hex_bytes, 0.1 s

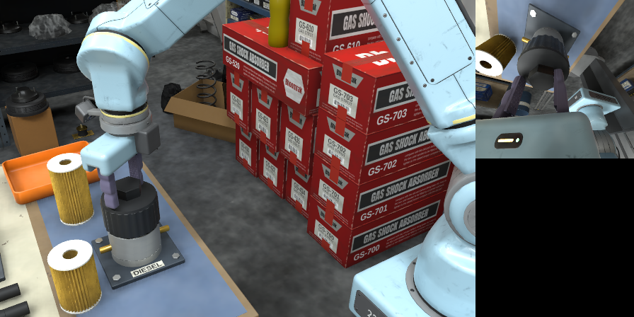R -154 392 586, 0 100 0, 41 0 91, 50. Base. Camera 524, 0 52 85, 100 0 0

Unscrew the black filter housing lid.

7F580A8007FF8008334E8800800800
